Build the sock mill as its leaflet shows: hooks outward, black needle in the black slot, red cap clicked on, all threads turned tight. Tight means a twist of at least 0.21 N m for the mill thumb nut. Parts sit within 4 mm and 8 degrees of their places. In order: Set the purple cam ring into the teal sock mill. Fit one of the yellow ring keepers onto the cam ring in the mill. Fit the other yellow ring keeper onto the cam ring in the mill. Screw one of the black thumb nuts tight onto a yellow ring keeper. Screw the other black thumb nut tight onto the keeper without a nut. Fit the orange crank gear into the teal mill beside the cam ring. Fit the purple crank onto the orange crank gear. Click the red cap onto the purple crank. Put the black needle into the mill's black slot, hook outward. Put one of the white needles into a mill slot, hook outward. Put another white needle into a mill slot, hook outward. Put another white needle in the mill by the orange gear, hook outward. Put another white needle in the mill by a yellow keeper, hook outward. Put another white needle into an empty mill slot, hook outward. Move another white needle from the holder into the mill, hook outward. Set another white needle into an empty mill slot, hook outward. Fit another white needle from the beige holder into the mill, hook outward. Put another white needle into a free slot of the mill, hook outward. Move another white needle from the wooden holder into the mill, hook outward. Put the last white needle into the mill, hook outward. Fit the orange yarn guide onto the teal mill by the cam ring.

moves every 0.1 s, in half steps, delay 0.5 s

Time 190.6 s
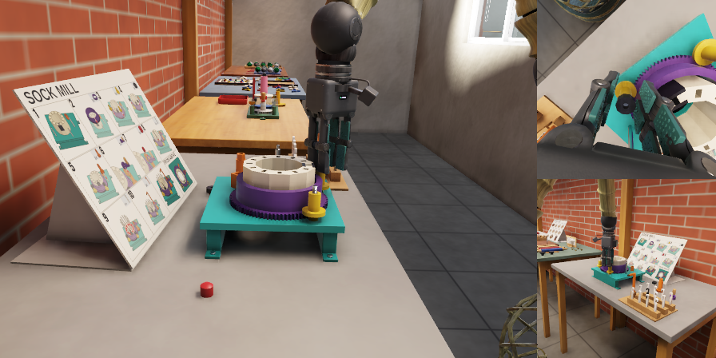C517 R524550456500600499418499443031e584401508

R531500449
R532500452e507488467
R526500475e509492489
R519498499
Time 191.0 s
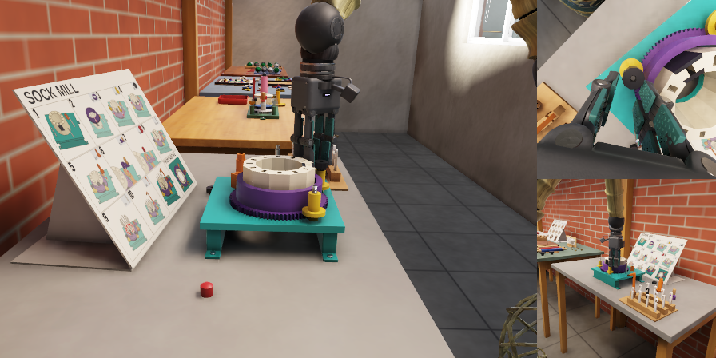C517 R519549460500600499417500444031e583402510

R500498525
R479500541
R471500555
R470500552
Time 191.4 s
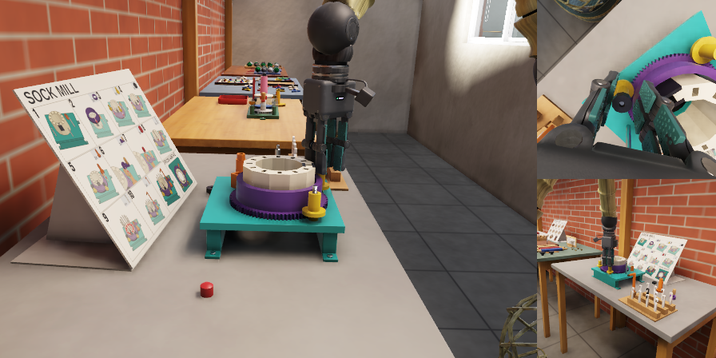C517 R525550451500600500417500444031e584400503

R475498527e490510522
R484498500
R500500475
R522502457
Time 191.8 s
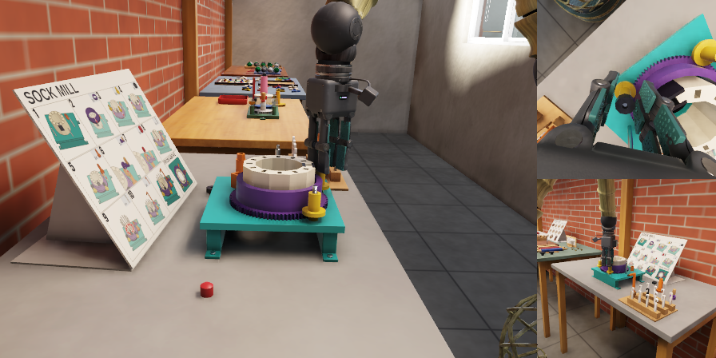C517 R524549456500600499418499443031e584401509

R530500448
R532500452
R527498476e510492487
R519498499e510496510
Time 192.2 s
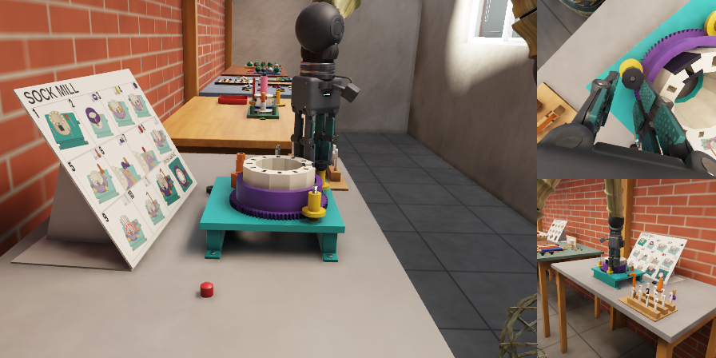C517 R519549460500600499417500444032e582402510

R499500527
R478500543
R472500553
R471500550
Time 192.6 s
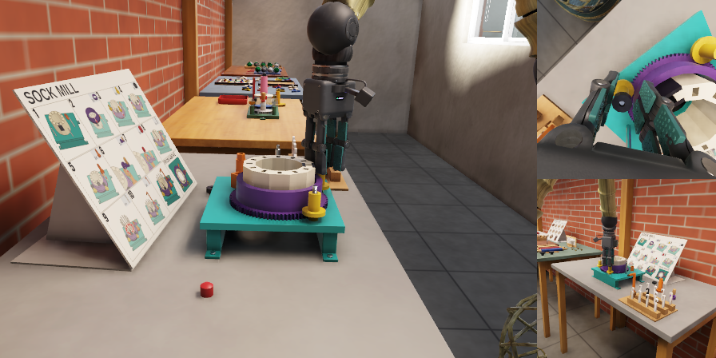C517 R526550451500600500417500444031e584400502

R475500527
R483500502e489508503
R500500475
R519500458
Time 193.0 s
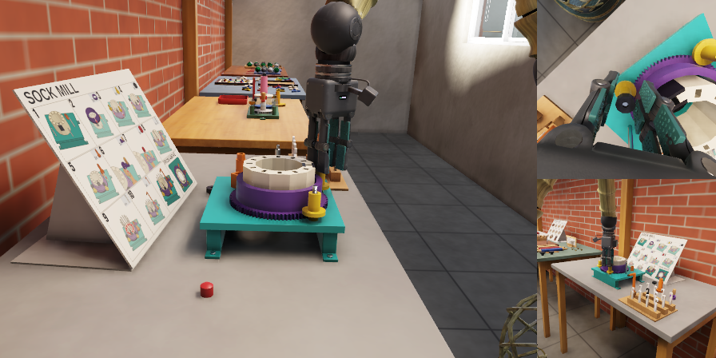C517 R524549456500600499418499443031e584401509

R527498456
R523498464
R515500481
R511500497497494501500
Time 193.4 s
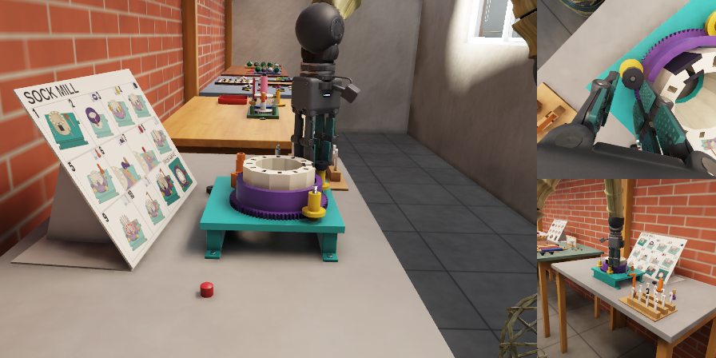C517 R519549460500600499417499444031e582402510

R510502506498452499500e493516553
R510504510500416500483e482532584
R504506509500434500500e485526563
hold
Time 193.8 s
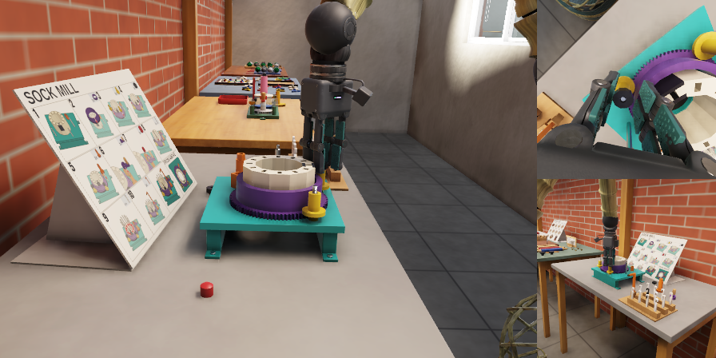C517 R524549453500600500418500443031e584400504

hold
R503500499500504500500
R501500498500518500500
R500500496500532500500
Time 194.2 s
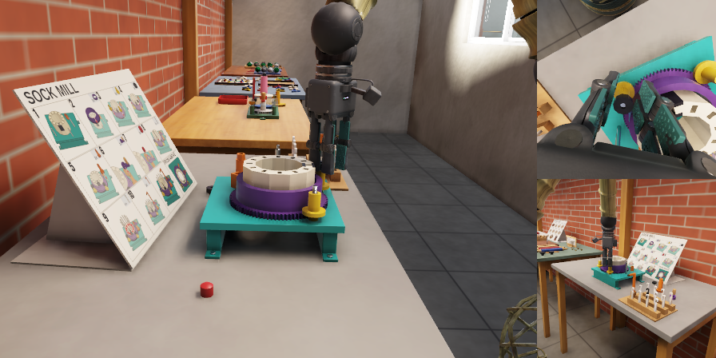C517 R526550454500600499445499416028e581405516

R499500497501528498500
R501500498
hold
hold
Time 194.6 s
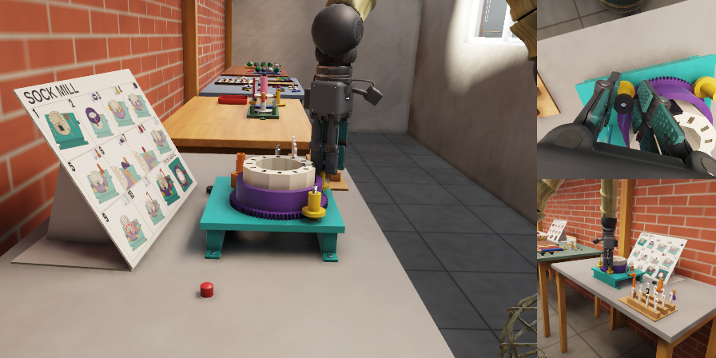C517 R526550454499600499448499415026e582404515

R503500499500504500510
R503500499500504500507
hold
hold
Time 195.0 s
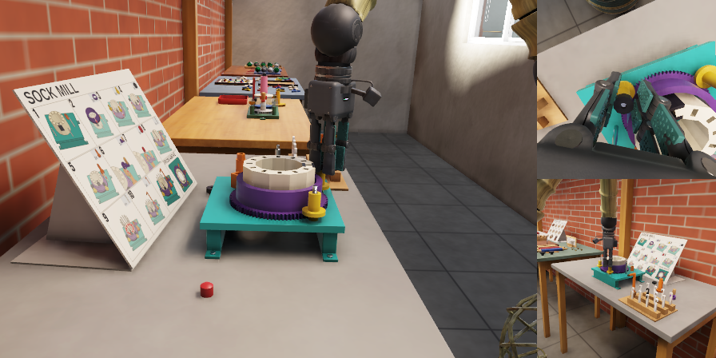C517 R525550454500600499438499422026e582403512

hold
hold
hold
R500490500
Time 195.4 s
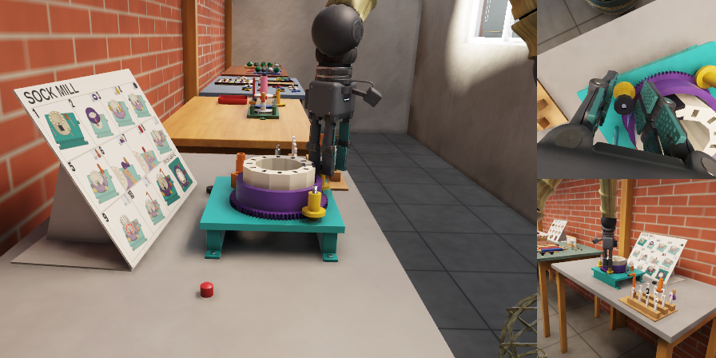C517 R526550454500600499437499423033e582403512

R500478500
R500468500e519494520
R499462502500498500500
R486458508500482500500
R475458516500466500503
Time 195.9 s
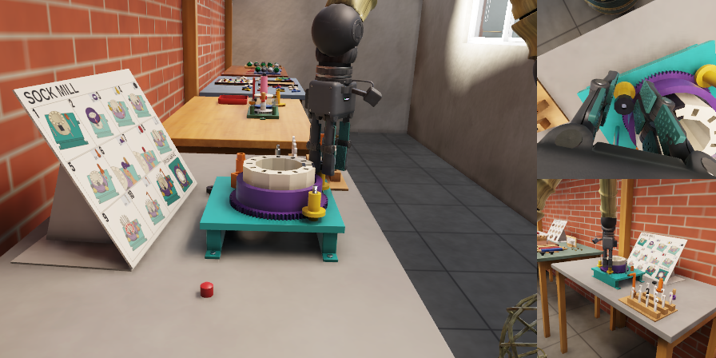C517 R526550454500600499436499423033e583403512

R464466523500452500500
R459478527500444500505e482540572
R459486527500442500500e476546571
R456490528500442500500e477546561
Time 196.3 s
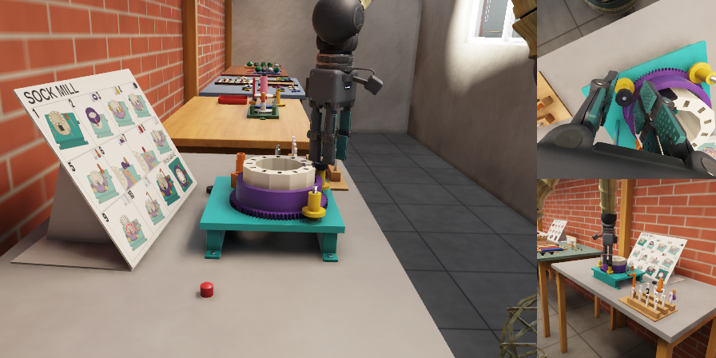C517 R525543454500600499438499422033e587402517

R457492526500442500500e479544553
R459496527500442500504e479546548
R459500527502442501500e479544545
R457502526502442501500
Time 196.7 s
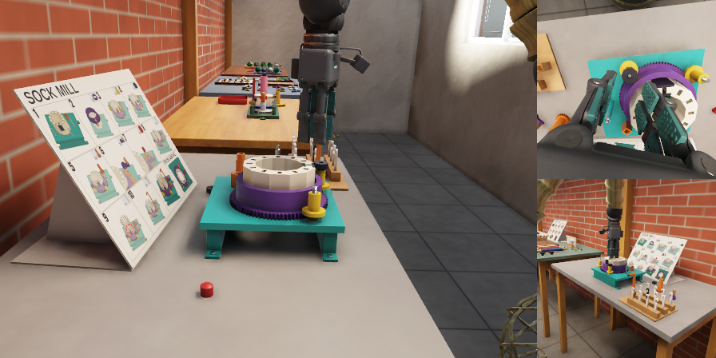C517 R518536459500600499470499405038e584409532

R457502526500442500500
R457504526500442500504
R459506527499442502500e480546535
R459510527499442502500e479548532
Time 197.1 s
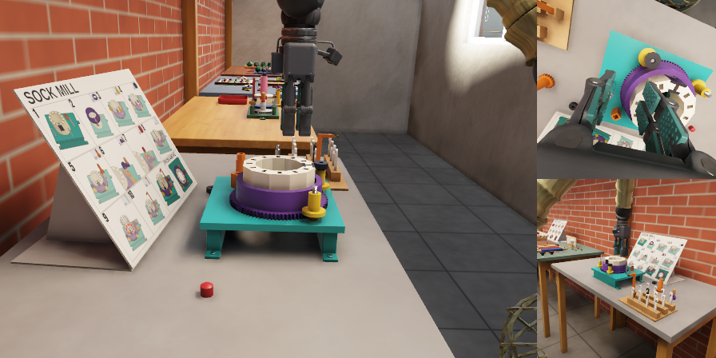C517 R508535466500600499513499401042e580419543

R458512529500442500500e480546528
R457514526502442501504e478544522
R457516526501442503500
R459520527500444500500
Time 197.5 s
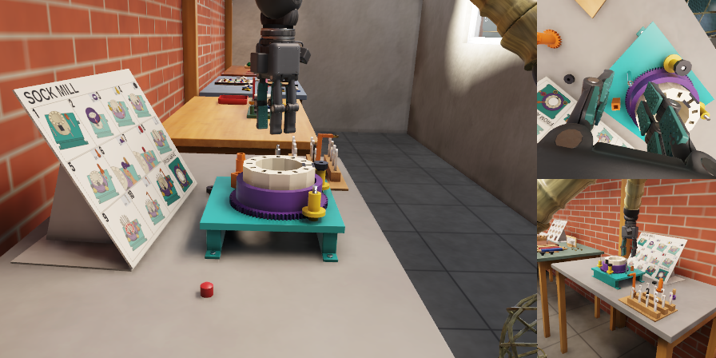C517 R499535471500600499554499416046e575428550

R459524527500442500500
R457530526500442500500e478546515
R457534526499442502500e478550515
R459540527499442502500e479548513
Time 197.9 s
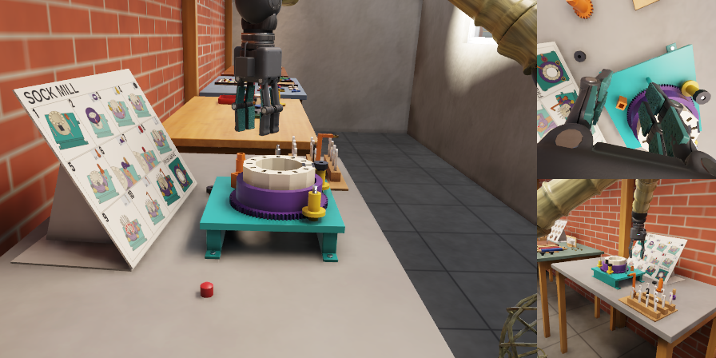C517 R490538478500600500584500446050e571438556

R459552527501442503500e474550508
R460566526502444501500e471554506
R467578522502454501500e472554505
R475580516499466502500e476550502
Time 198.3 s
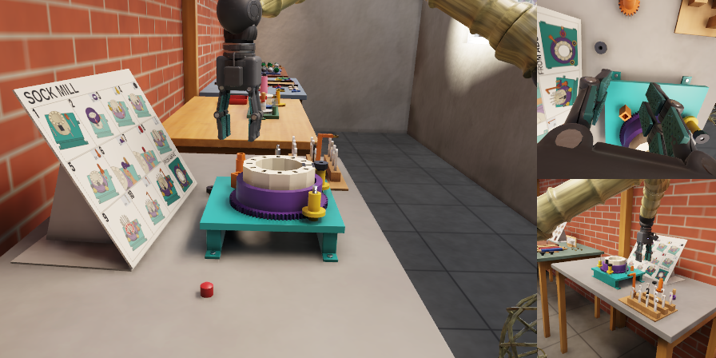C517 R481544484500600499599499487050e566448559

R487568506499480502500e482536499
R495548501e488524498
R500524500502498501500
R503508499
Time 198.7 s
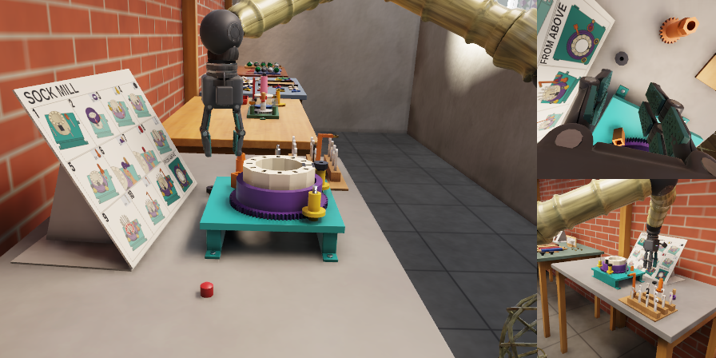C517 R472556490500600500596500528050e560459560

hold
hold
hold
hold
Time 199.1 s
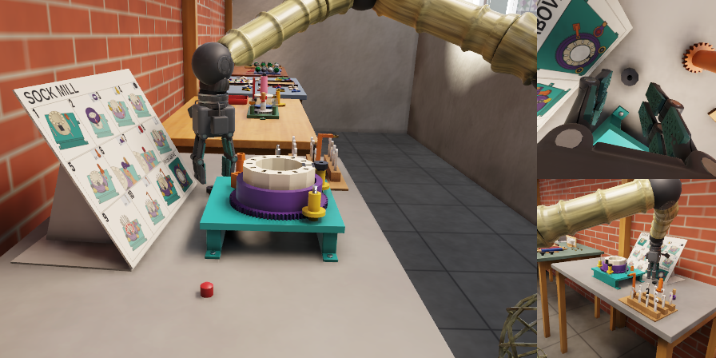C517 R469569491500600499592500540050e557465560

R500516500
R500530500500500500490
R500534500
R500524500
R501512498
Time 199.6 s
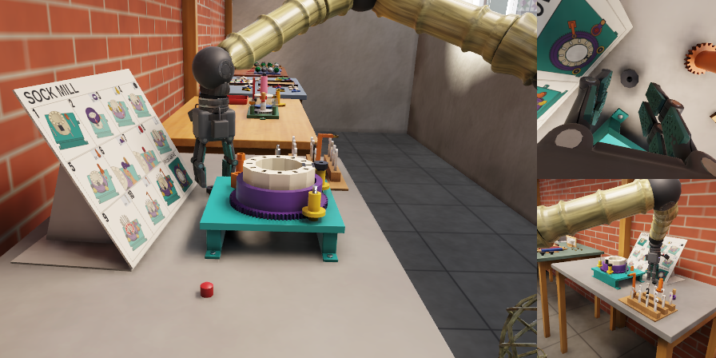C517 R469569491500600500592500540050e557465560

hold
hold
R500500500499500502475
hold
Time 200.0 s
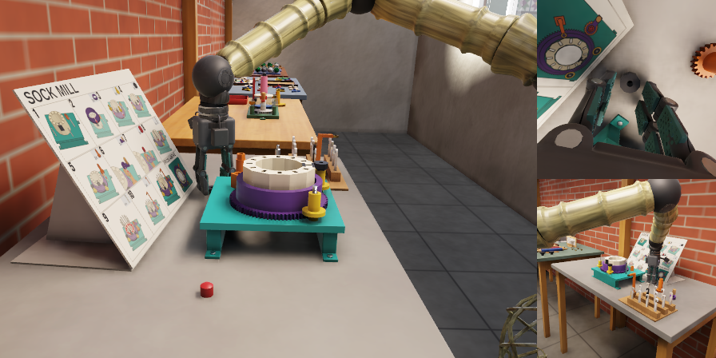C517 R469575491500600500592500540040e555467559

hold
hold
hold
hold
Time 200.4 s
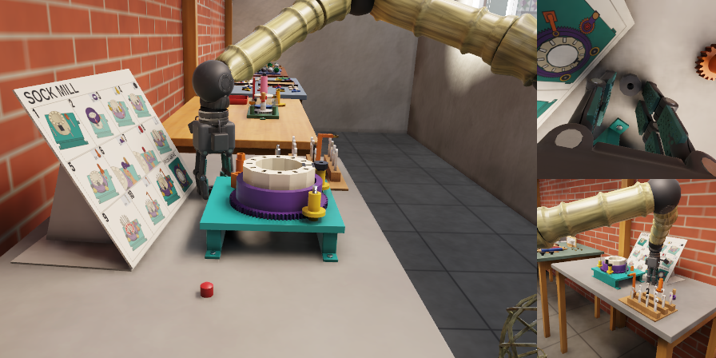C517 R469576491500600500592500540040e555467559

R501494498
R501484498500498500500
R504450493500494500500e512484507
R511416485500488500500e518472508
